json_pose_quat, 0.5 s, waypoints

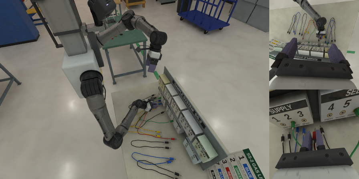R 454 -181 98, 88 -2 -47, -2 -100 0, 14. L 401 -165 524, -34 -21 -92, 17 94 -28, 94. Base. Camera 175 -768 1033, 13 66 -74, 96 -26 -6
{"right": {"position": [0.454, -0.181, 0.098], "rotation": [0.007, 0.857, -0.008, 0.515], "gripper": 0.014}, "left": {"position": [0.401, -0.165, 0.524], "rotation": [0.161, -0.109, -0.973, 0.126], "gripper": 0.094}, "base": [0.000, 0.000, 0.000]}

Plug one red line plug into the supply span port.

{"right": {"position": [0.489, -0.145, 0.089], "rotation": [0.000, 0.859, -0.001, 0.513], "gripper": 0.000}, "left": {"rotation": [0.161, -0.109, -0.973, 0.127]}}
